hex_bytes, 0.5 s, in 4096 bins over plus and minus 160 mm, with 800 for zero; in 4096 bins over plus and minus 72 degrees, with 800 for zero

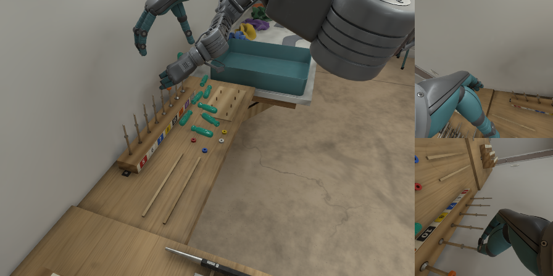R -147 489 858, -66 65 37, -49 -1 -87, 5, tips 14 34 125, 15 63 126, 6 44 67, -10 41 60. L -93 246 622, 0 100 0, 92 0 39, 96, tips 15 12 123, 21 -106 124, 4 -106 125, -13 -107 122. Base. Camera 667, 0 65 76, 100 0 0

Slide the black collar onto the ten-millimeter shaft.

7877B88957EF8007F1FFF80080080080080D80180180080E80080080F800800800800800800000800800800800800800800800800800800800800800800
